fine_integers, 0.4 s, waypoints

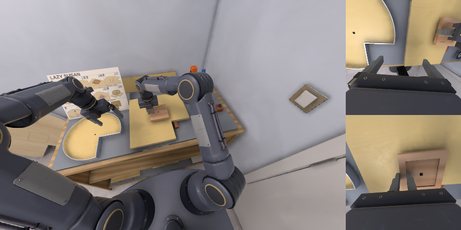R 550 8 104, -1 1 -100, 0 -100 -1, 18. L 465 213 203, 0 -26 -97, 0 -97 26, 110. Base. Head -14 52. Camera 47 -17 691, 60 -15 -79, -24 -97 0
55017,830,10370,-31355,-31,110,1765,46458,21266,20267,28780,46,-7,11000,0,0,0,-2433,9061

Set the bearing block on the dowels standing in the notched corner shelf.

55006,759,9847,-31327,124,51,0,46458,21297,20262,28788,46,-10,11000,-14,54,3,-2430,9062
